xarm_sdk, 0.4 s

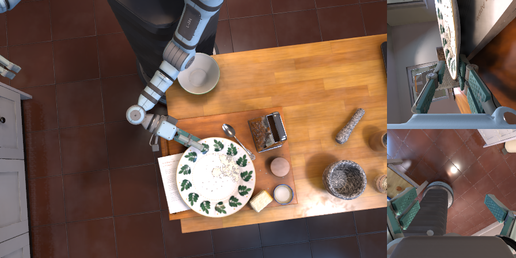R 552 -212 1126, 0 0 -100, 0 -100 0, 120. L 376 430 996, -20 96 -20, -8 -22 -97, 25. Camera 441 465 2083, -9 -7 -99, -61 79 0
right.set_servo_cartesian([552.3, -212.2, 1126.5, 180.0, 0.1, 0.1])
right.set_gripper_position(850)
left.set_servo_cartesian([376.4, 429.8, 996.5, -101.6, 7.2, 10.4])
left.set_gripper_position(178)

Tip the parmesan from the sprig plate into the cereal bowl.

right.set_servo_cartesian([552.3, -212.0, 1126.5, 179.9, 0.0, 0.1])
left.set_servo_cartesian([375.4, 433.4, 995.6, -101.7, 7.3, 10.3])
